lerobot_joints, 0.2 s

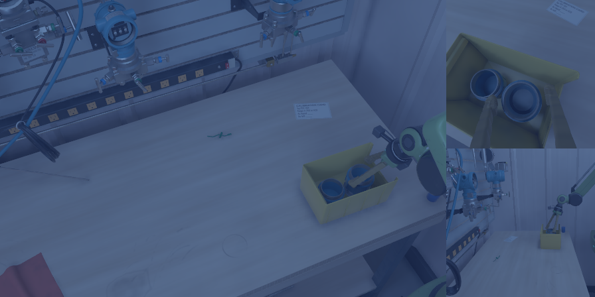R joints 0 -6 138 14 68 -35, 500 56 101, 36 23 -90, 53 -85 0, 89. Torso joints 266. Camera -78 700 1258, 57 -21 -80, -38 -93 -3
{"j1.pos": 0.3, "j2.pos": -5.7, "j3.pos": 138.1, "j4.pos": 14.4, "j5.pos": 67.9, "j6.pos": -35.0, "grip.pos": 93, "t1.pos": 265.8}

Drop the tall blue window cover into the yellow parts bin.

{"j1.pos": 0.7, "j2.pos": -12.0, "j3.pos": 129.4, "j4.pos": 14.6, "j5.pos": 67.8, "j6.pos": -35.4, "grip.pos": 93, "t1.pos": 265.8}
